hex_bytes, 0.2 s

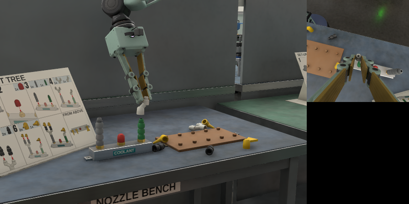R -35 274 1404, 29 87 -41, -82 0 -57, 19. Base. Camera 1263, 0 21 98, 100 -1 0

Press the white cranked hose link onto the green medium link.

7C17FC85F8777FB846FFE800800800
